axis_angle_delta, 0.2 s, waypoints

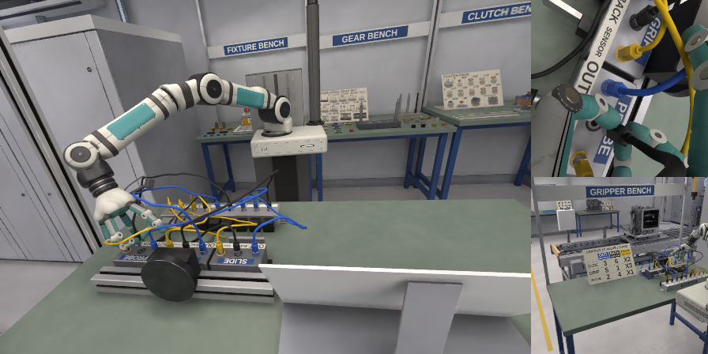R 694 -326 104, 24 46 -86, 88 -47 -1, 9, tips 0 -12 132, 89 -29 145, 7 9 132, -5 13 133, -89 -29 145. Base. Camera 1152 87 473, -90 -14 -41, -10 99 -11

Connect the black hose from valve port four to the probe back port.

position: -0.1 -0.5 -0.5; rotation: -0.80 -0.04 0.60 0.3; gripper: 0.0; thumb: 0.0 1.0 -0.8; index: 0.0 0.0 0.1; middle: -0.5 -0.7 -0.7; ring: 0.4 -1.1 -0.8; little: 0.0 0.1 0.0
base: 0.0 0.0 0.0
